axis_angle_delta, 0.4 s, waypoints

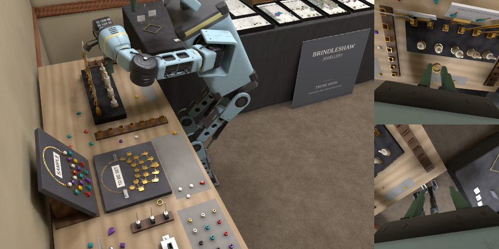R 346 -313 297, 1 0 -100, -18 -98 0, 61. L 498 113 197, -2 -1 -100, 7 -100 1, 22. Base. Camera 432 1420 1033, -16 -71 -68, -98 21 2

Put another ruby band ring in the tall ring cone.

right position: 0.0 0.0 0.0; rotation: 0.99 -0.16 -0.04 0.1
left position: 3.3 -7.3 -1.0; rotation: -0.02 -0.12 0.99 5.2; gripper: 0.0
base: 0.0 0.0 0.0
